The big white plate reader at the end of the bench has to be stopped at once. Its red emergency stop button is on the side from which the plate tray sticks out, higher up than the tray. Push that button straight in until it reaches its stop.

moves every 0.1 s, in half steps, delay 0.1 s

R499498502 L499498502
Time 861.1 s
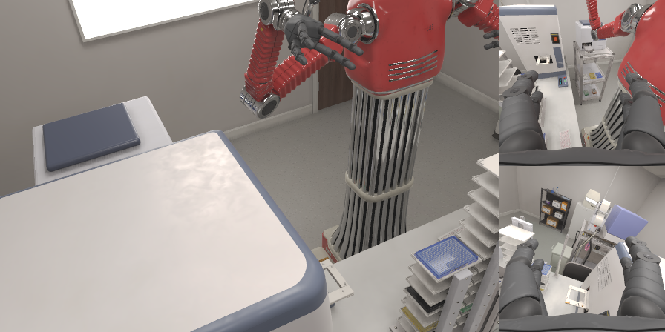C538 R534601471545517412421462452126t518426647i518574647m482574647r482426647e492667548 L673643547406529482482501598126t518574647i518426647m482426647r482574647e747679617

Rt500508503i500496502m500496502r500504502
Rt500537510i500481507m500481507r500519507
Rt500568507i500458510m500458510r500542510
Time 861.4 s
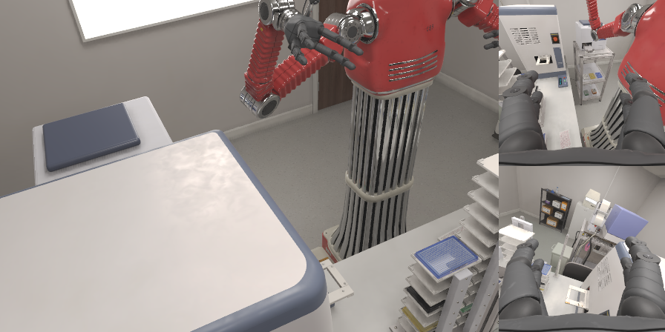C538 R534601471545517412421462452124t518432649i518572648m482572648r482428648e492667548 L673643547406529482482501598126t518574647i518426647m482426647r482574647e747679617

Rt500589489i500447507m500447507r500553507
Rt500575476i500453502m500453502r500547502
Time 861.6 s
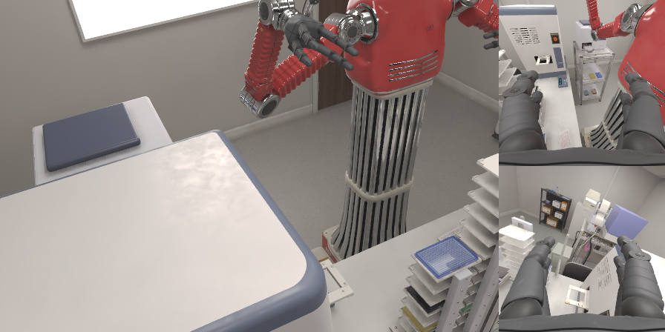C538 R534601471545517412421462452052t518479657i518547656m482547656r482453656e492667548 L673643548406529482482501598126t518574647i518426647m482426647r482574647e747679617

Rt500543479
Ri500491499m500491499r500509499
